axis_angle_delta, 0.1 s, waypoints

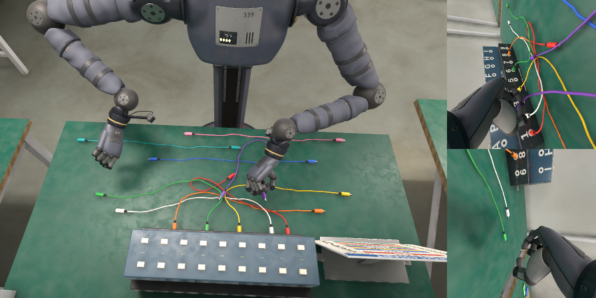R 366 -431 909, 17 -67 -72, 97 24 1, 10, tips 18 29 107, 17 65 108, 7 44 74, -10 41 66, -22 39 60. L 470 102 885, 64 27 -72, -32 95 7, 1, tips 16 -36 106, 19 -59 109, 7 -45 62, -10 -43 56, -22 -41 51. Base. Camera 791 -37 1760, -49 1 -87, -2 100 2

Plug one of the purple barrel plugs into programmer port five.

right position: 0.0 0.0 -0.1; gripper: 1.1; thumb: 0.0 0.0 0.0; index: -0.1 0.0 0.0; middle: 0.0 0.0 0.0; little: 0.0 -0.1 0.0
left position: 2.3 -6.2 -0.6; rotation: 0.01 0.07 -1.00 12.8; gripper: 0.0; thumb: 0.4 -2.2 -1.4; index: 0.4 2.1 -1.5; middle: 0.0 0.0 0.0; ring: 0.0 0.0 0.0; little: 0.0 -0.1 -0.1
base: 0.0 0.0 0.0
